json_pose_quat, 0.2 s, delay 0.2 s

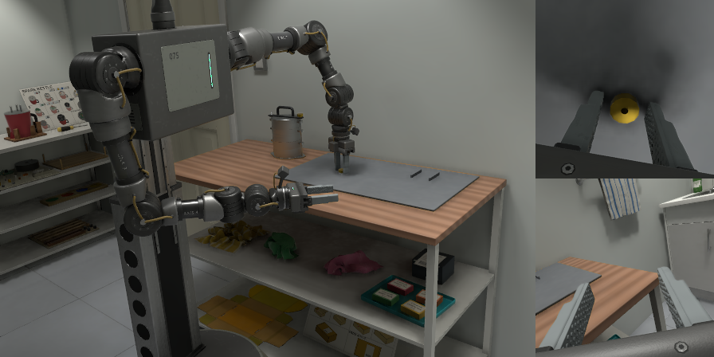R 476 137 932, 80 61 0, 61 -80 0, 64. L 260 653 824, 0 0 -100, 87 -48 0, 42. Base. Camera 1097 -1074 1438, -54 78 -32, 83 55 -7
{"right": {"position": [0.476, 0.137, 0.932], "rotation": [0.227, -0.670, -0.225, -0.670], "gripper": 0.064}, "left": {"position": [0.260, 0.653, 0.824], "rotation": [0.000, 0.862, 0.508, 0.000], "gripper": 0.042}, "base": [0.000, 0.000, 0.000]}

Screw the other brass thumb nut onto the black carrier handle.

{"right": {"rotation": [0.227, -0.669, -0.225, -0.671]}, "left": {"rotation": [0.000, 0.861, 0.508, -0.001], "gripper": 0.011}}
